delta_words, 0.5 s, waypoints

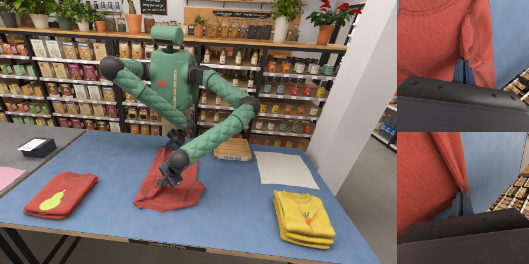R -174 677 1007, -67 74 7, -73 -68 7, 4. L -130 658 660, -36 89 28, -63 -46 63, 2. Base. Camera 711, 2 49 87, 100 -5 0

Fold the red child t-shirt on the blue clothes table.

R right 1 down 4 tipleft 2 open 2 L right 9 down 17 cw 3 tipleft 1 close 2 B500500500
